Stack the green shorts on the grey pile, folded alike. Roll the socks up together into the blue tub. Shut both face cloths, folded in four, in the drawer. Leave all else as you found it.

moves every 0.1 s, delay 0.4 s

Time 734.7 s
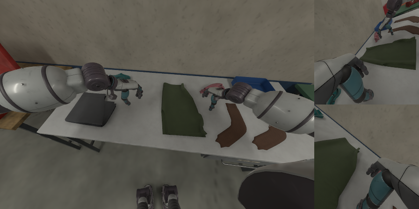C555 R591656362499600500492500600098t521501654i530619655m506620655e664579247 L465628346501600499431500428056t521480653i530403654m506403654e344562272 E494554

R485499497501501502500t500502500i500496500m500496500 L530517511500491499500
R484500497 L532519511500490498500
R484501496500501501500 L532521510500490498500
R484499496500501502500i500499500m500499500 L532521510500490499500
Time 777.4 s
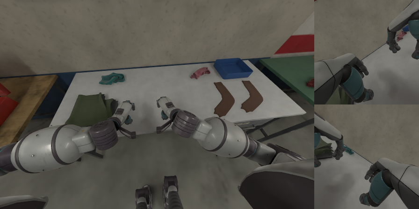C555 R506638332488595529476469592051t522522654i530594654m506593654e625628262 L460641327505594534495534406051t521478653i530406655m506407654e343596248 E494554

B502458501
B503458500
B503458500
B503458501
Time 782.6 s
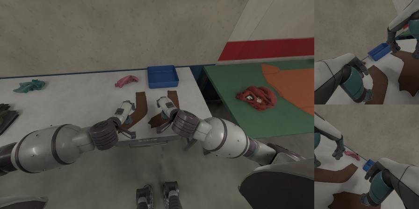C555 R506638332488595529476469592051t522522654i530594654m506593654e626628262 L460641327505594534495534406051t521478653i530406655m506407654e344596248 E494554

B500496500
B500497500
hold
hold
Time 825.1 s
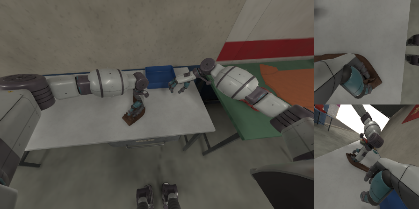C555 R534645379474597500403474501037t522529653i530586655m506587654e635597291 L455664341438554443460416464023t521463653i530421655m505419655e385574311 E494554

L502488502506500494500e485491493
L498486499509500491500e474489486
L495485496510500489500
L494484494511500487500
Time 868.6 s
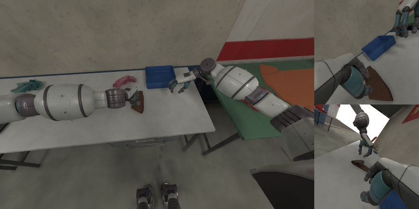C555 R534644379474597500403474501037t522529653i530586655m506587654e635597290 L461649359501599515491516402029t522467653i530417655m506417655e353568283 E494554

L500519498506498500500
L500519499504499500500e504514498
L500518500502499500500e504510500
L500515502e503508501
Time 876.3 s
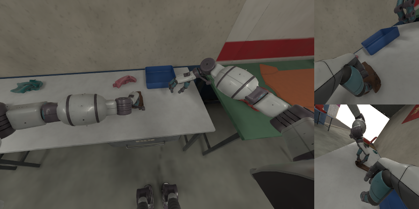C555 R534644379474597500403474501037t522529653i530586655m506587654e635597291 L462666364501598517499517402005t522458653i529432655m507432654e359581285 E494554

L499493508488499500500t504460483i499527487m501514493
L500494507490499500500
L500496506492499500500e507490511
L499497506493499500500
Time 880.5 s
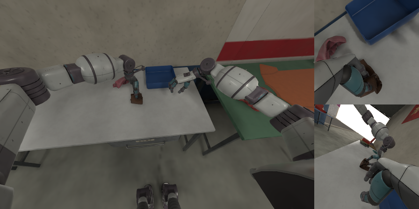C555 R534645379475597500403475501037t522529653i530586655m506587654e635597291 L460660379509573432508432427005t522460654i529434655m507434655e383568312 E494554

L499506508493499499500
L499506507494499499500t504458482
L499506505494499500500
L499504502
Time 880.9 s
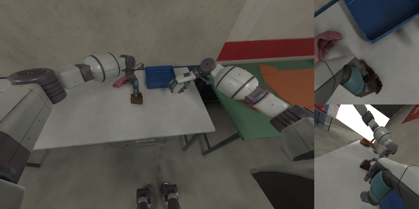C555 R534645379475597500403475501037t522529653i530586655m506587654e635597291 L459662383512560421509420440005t522460654i530435655m507434655e393573317 E494554

L500501501499500500500
hold
hold
hold
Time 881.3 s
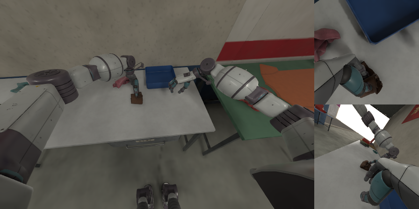C555 R534645379475597500403475501037t522529653i530586655m506587654e635597291 L459664385514553416509415448005t522460654i530435655m507434655e402576320 E494554

hold
hold
hold
hold
hold
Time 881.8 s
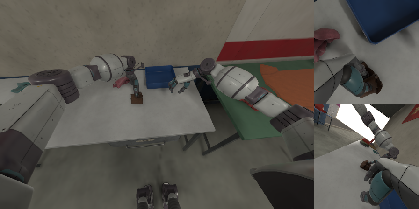C555 R534645379474597500403474501037t522529653i530586655m506587654e635597291 L459664385514553416509415448005t522460654i530435655m507434655e403576320 E494554

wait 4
L500499500
L500498501t503465486i499520491m499509495
L500498502t501483494i500503497m499497498
L500498502t500502499i500487500m499486500
L500498501t500507499i500484499m500485500
L500498501t499510500i500486499m500487500
Lm500494500
Lt500502500i500498500m500499500
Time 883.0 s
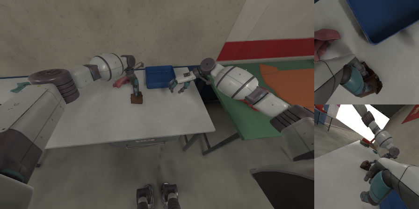C555 R534645379474597500403474501037t522529653i530586655m506587654e635597291 L459663386514553416509415448006t522459654i529433655m506433654e403576320 E494554

L500500500i500502500
hold
hold
hold
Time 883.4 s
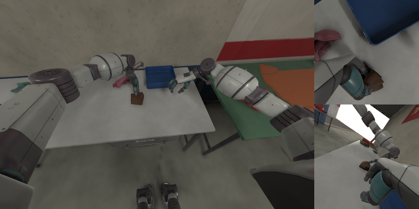C555 R534645379474597500403474501037t522529653i530586655m506587654e635597291 L459663386514553416509415448030t521467653i530416654m506416654e404576320 E494554

hold
L499497506501500500500
L498494511502500500500
L498492513503500500500
L498493512503500500500
L497492511503500501500
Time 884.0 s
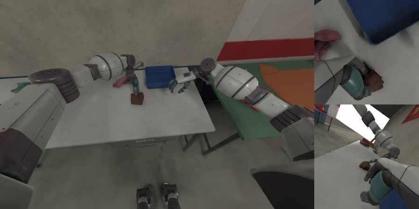C555 R534645379474597500403474501037t522529653i530586655m506587654e635597291 L459663386514553416509415448029t521467653i530418654m506417654e404576320 E494554

L498490510504500501500
L499488505508500501500e484486497
L500486499511501502500e471483492
L500482495514501502500e463482488
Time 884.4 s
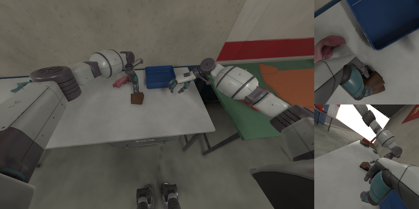C555 R534645379474597500403474501037t522529653i530586655m506587654e635597291 L458660392514556418509417445029t521467653i530418654m506417654e406574322 E494554

L501481492516501502500
L501478491517501502500
L502479489518501503500
L502485486518501503500
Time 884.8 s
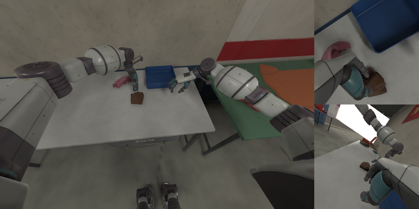C555 R534645379474597500403474501037t522529653i530586655m506587654e635597290 L458655394511566426510425434029t521467653i530418654m506417654e400569320 E494554

L503488486518501502500
L502493485518501502500e473491482
L501497485518501502500e476494482
L500499484517501502500e478498482
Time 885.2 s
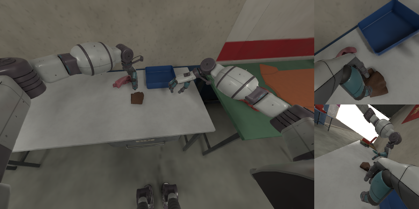C555 R534645379474597500403474501037t522529653i530586655m506587654e635597291 L458647390507584446512446417029t521467653i530418654m506417654e383561314 E494554

L500499483517501502500e480502482
L500500483515501501500e482504483
L499500483514501501500e485505484
L499500485512501502500
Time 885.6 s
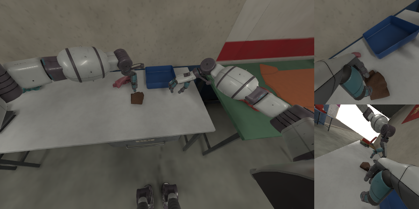C555 R534644379474597500403474501037t522529653i530586655m506587654e635597290 L458644385503596471512471405029t521467653i530418654m506417654e371558306 E494554

L499501485511500501500
L499502486510500501500
L498501488509501501500
L499501489508501501500
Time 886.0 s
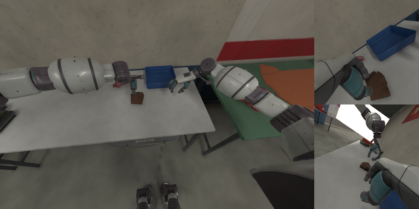C555 R534644379474597500403474501037t522529653i530586655m506587654e635597291 L458644380501600491511491401029t521467653i530418654m506417654e364559298 E494554

L499501490507500501500
L499501494504500501500
hold
hold
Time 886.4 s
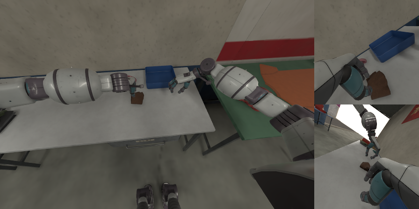C555 R534645379474597500403474501037t522529653i530586655m506587654e635597291 L457644374500600509510509401029t521467653i530418654m506417654e359562293 E494554

hold
hold
L501503499502501500500t500505500i500495500m500495500
L502507499503501500500t500508500i500491500m500492500e500503500
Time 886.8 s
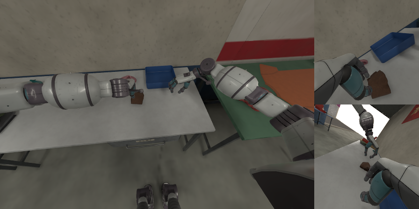C555 R534645379474597500403474501037t522529653i530586655m506587654e635597291 L457645372499599514510514401029t521467653i530418654m506417654e358564291 E494554

L503512498504502500500t500510500i500489500m500489500
L503513499505502500500
L503516498506503500500
L503518498508503500500
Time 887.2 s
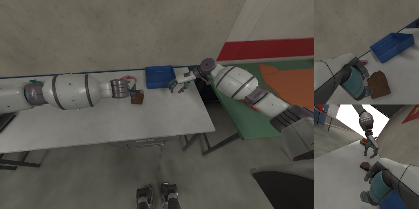C555 R534645379474597500403474501037t522529653i530586655m506587654e635597291 L457646372499599515509515402034t521469653i530415654m506415654e358565291 E494554

L502520499509503501500e501516495
L501521499508503501500e501515495
L501520500506503500500e501514495
L501520500504502500500e502514496
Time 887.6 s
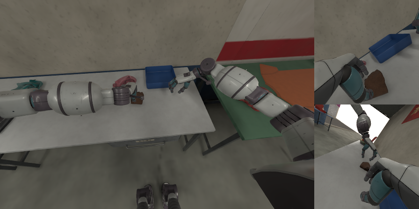C555 R534644379474597500403474501037t522529653i530586655m506587654e635597290 L459651372499597523505523403051t521477653i530406654m506406654e358569290 E494554

L500517501e503510499
L500514502
L500512501
L500509501
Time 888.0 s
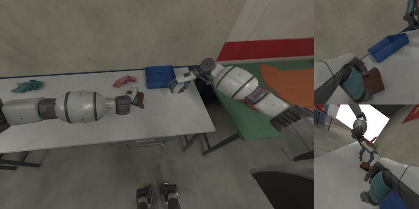C555 R534645379474597500403474501037t522529653i530586655m506587654e635597291 L459660372500594533501533406051t521478653i530406654m506405654e358576288 E494554

L499505501
hold
L500500500
Lm500501500
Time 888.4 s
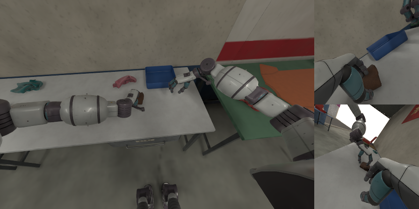C555 R534645379474597500403474501037t522529653i530586655m506587654e635597291 L459666372500594534501534406051t521478653i530406654m506405654e360579287 E494554

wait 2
L500501500i500500501
L500503501
L500505502
L500504502
L500503501m499500501
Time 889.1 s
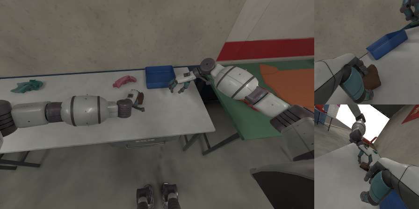C555 R534645379474597500403474501037t522529653i530586655m506587654e635597291 L459667373500594534501534406051t521478653i530406654m506406654e360580287 E494554

hold
Lt500501501
hold
hold
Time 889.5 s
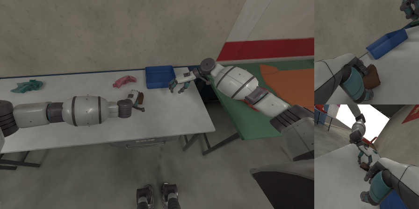C555 R534645379474597500403474501037t522529653i530586655m506587654e635597291 L459668374500594534501534406051t521478653i530406655m506406654e360581288 E494554

Li500500499
Lm501500499
hold
Lt501502500
Lt500499500m500501500
L500503501501500500500t500495500i500503501m500504501
hold
L500503501502500500500t500495500i500504500m500505500
L500503502t500496500i500506500m500506500
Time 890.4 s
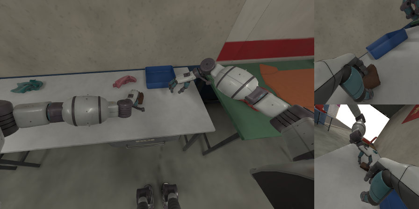C555 R534645379474597500403474501037t522529653i530586655m506587654e635597291 L459668374500594534501534406051t521477653i530406654m506406654e360581288 E494554

L500503502502500500500t500496500m500506500
Lt500496500i500505500m500506500
L500502501501500500500t500496500i500506500m500506500
L500503501501500500500t500496500i500506500m500506499
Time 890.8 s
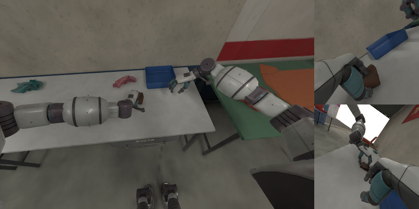C555 R534645379474597500403474501037t522529653i530586655m506587654e635597291 L459668374500593536501536407041t521471653i530409655m506410655e360582287 E494554

L500503501502500500500t500496500i500506500m500507499
L499503501t500496500i500507500m500507500
L499503501501500499500t500496500i500507500m500506500
L500504501t500495500i500508499m500501499
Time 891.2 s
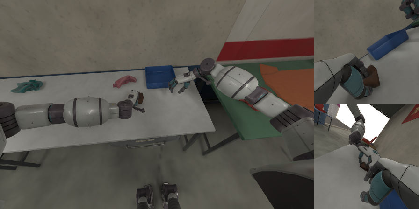C555 R534645379474597500403474501037t522529653i530586655m506587654e635597291 L459668375500593538500538407030t521467653i530416655m506416655e361583287 E494554

L500504501501500500500t500495500i500508499
Lt500495500i500508499
L499504500501500500500t500494499i500502499
L499504501t500493499
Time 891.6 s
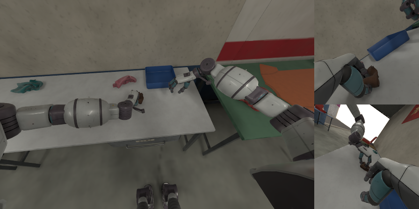C555 R534645379474597500403474501037t522529653i530586655m506587654e635597291 L459669375500592540501540408021t522463654i530422656m506421655e361584287 E494554

L499504501501500500500
Lm500500501
L500504501501499500500t500495500
hold
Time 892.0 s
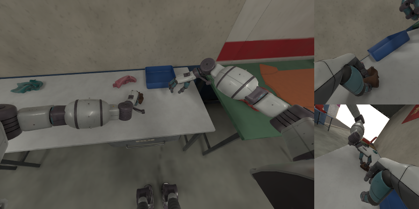C555 R534645379474597500403474501037t522529653i530586655m506587654e635597291 L459669376500591542500542409016t522459654i530424655m506419654e361585286 E494554

L499503501500500500500t500494500
Lt500497499m500501500
Lt501485495i500511497m500506498
L500503500t503472488i500520493m500511496
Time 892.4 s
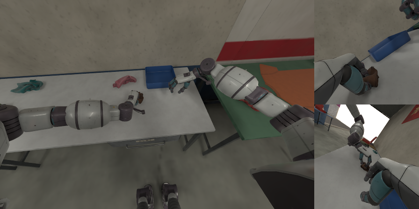C555 R534645379474597500403474501037t522529653i530586655m506587654e635597291 L459669376500590544501544410014t522456654i530423655m506419655e361586286 E494554

Lt504463482i499526489m501514494
Lm501512495
Lt504467484
hold
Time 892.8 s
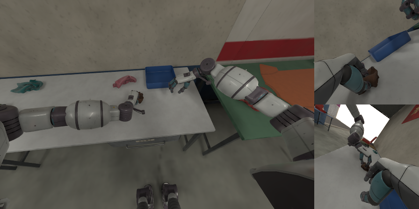C555 R534645379474597500403474501037t522529653i530586655m506587654e635597291 L459669376500590544501544410008t522451653i530425655m506420654e361586286 E494554

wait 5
L500500500
L499500500497500500500
L499501501494500500500
L499500501493499500500
L500498501492499500500
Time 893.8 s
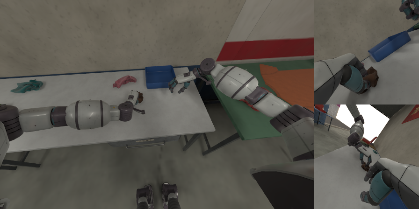C555 R534645379474597500403474501037t522529653i530586655m506587654e635597291 L459669376500590544501544410004t521449652i528425654m506423653e361586286 E494554

L500497501490499500500
L500496502489500500500
L500495503488500499500e502481511
L500494504487499499500
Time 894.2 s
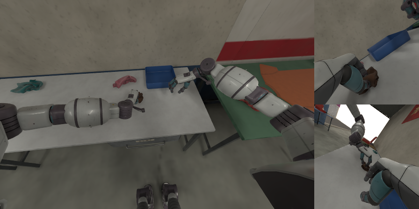C555 R534644379474597500403474501037t522529653i530586655m506587654e635597291 L459668376500592539501539408004t521449652i528425654m506424653e361584287 E494554

L499492505486499500500
L499492504485499500500
L500490505484499500500
L501490506484499499500e509477516
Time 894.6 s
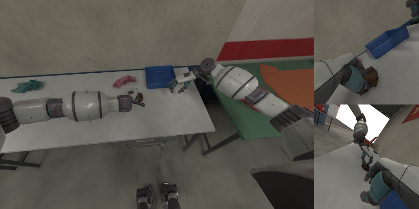C555 R534645379474597500403474501037t522529653i530586655m506587654e635597291 L459667376500596527502527404004t521449652i528425654m506424653e361578290 E494554

L500490508484499499500
L499490508483499500500
L500493507483500499500m500508497
L500494508485500499500i502524491
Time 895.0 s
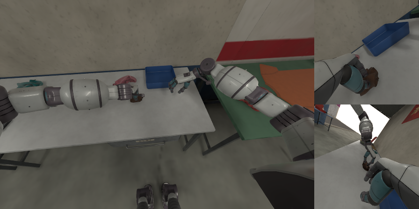C555 R534645379474597500403474501037t522529653i530586655m506587654e635597291 L459663377500600503503503400003t521449652i527426654m506425653e364570296 E494554

L500497507486499499500
L500497507487499499500
L500498507488499499500m501509497
L499498507490499500500t504466483e513496512
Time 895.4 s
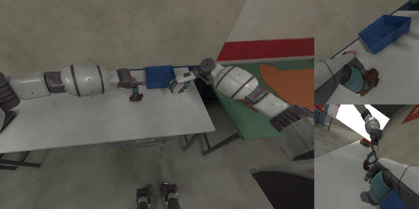C555 R534645379474597500403474501037t522529653i530586655m506587654e635597291 L459660380501598479504479402003t521449653i527426654m506425652e368562302 E494554

L499500506491500500500
L499500506492500500500t504465483
L500500505493500500500
L500500504494500500500
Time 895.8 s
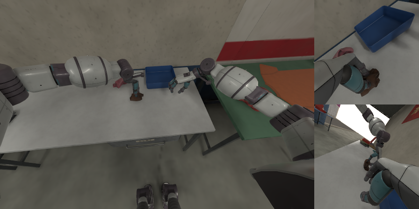C555 R534645379475597500403475501037t522529653i530586655m506587654e635597291 L459658382503592461505461408002t522450653i533428654m506425653e374561307 E494554

L500501502496500500500
hold
L500500500
hold
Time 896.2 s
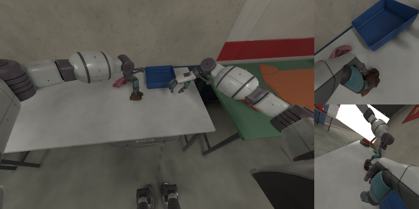C555 R534644379474597500403474501037t522529653i530586655m506587654e635597290 L459657383503586450505450414002t522450653i533428654m506426653e379560311 E494554

hold
hold
hold
hold
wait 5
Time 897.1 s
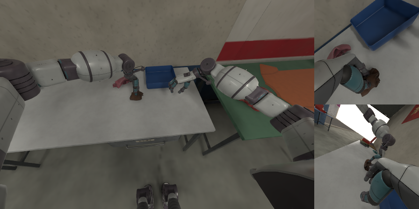C555 R534644379474597500403474501037t522529653i530586655m506587654e635597290 L459657384503585447505447415002t522450653i533428654m506426653e380561312 E494554

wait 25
L500501502497500500500
L500501504494499499500
L500502506492499499500
L499504507491499499500
L499506509489500499500
L498506510487499500500
L499507511487499500500
